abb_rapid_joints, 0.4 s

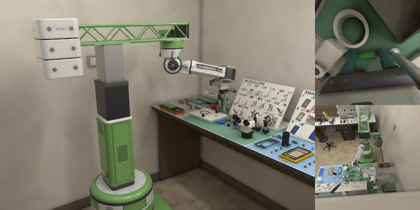R joints 31 79 -110 96 70 -73 -77, 883 85 26, 9 -5 -99, -54 -84 0, 64. Torso joints 398. Base. Camera -643 -1448 671, 49 83 -28, 86 -51 -3
MoveAbsJ [31.3,79.2,-110.1,96.2,70.3,-72.8,-76.5], vmax, fine, tool0;
g_MoveTo 64.3;
Set_torso [398.0];
Set_base [0.0,0.0,0.0];

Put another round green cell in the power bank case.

MoveAbsJ [31.5,79.8,-109.5,97.0,70.9,-73.5,-76.4], vmax, fine, tool0;
g_MoveTo 59.0;
